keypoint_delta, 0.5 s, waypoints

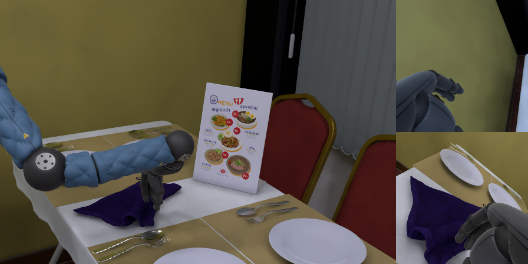R -86 642 1207, -1 100 1, -45 -1 89, 32, tips 16 22 123, 26 71 125, 6 71 125, -15 71 121. L -629 137 1632, 0 100 0, -18 0 -98, 96, tips 17 13 122, 29 -106 123, 6 -107 125, -18 -107 121. Camera 712, 2 35 94, 100 -5 0

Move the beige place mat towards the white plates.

R501503491517500504485500492t500500500i500499500m500500500r500500500 L500500500
